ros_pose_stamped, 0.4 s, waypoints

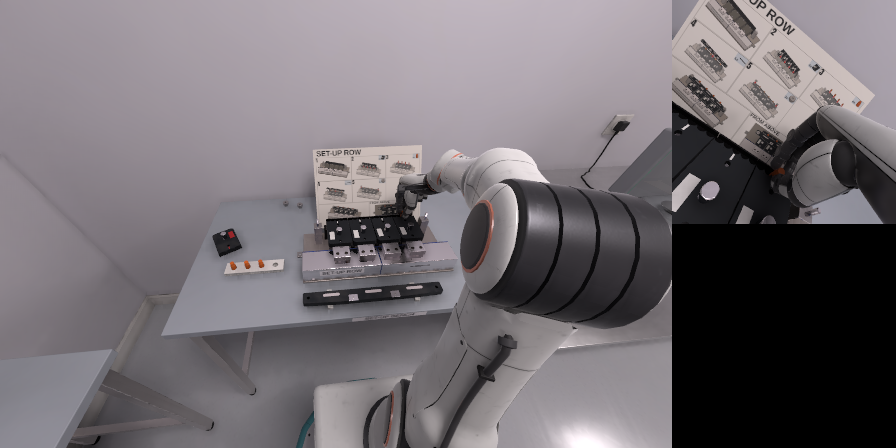R 644 -164 934, 9 0 -100, 100 0 9, 4, tips 21 54 177, 34 79 178, 9 79 178, -14 60 84, -30 58 76. Base. Head -6 42. Camera 24 147 1457, 74 -8 -67, -10 -99 0
pose: {position: {x: 0.6435, y: -0.1638, z: 0.9335}, orientation: {x: 0.707, y: 0.705, z: 0.029, w: 0.032}}
gripper: {position: 0.0044}
thumb: {thumb_x: 0.0209, thumb_y: 0.0536, thumb_z: 0.1767}
index: {index_x: 0.0336, index_y: 0.0794, index_z: 0.1779}
middle: {middle_x: 0.0086, middle_y: 0.0792, middle_z: 0.1782}
ring: {ring_x: -0.0142, ring_y: 0.0599, ring_z: 0.0836}
little: {little_x: -0.0303, little_y: 0.0581, little_z: 0.0758}
base: {forward: 0.0000, left: 0.0000, turn_left: 0.000}
head: {pan: -0.104, tilt: 0.733}

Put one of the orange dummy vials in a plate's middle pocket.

pose: {position: {x: 0.6435, y: -0.1635, z: 0.9334}, orientation: {x: 0.707, y: 0.706, z: 0.031, w: 0.035}}
gripper: {position: 0.0023}
thumb: {thumb_x: 0.0209, thumb_y: 0.0542, thumb_z: 0.1766}
index: {index_x: 0.0336, index_y: 0.0783, index_z: 0.1769}
middle: {middle_x: 0.0086, middle_y: 0.0772, middle_z: 0.1780}
ring: {ring_x: -0.0143, ring_y: 0.0589, ring_z: 0.0846}
little: {little_x: -0.0303, little_y: 0.0571, little_z: 0.0768}
base: {forward: 0.0003, left: 0.0001, turn_left: 0.000}
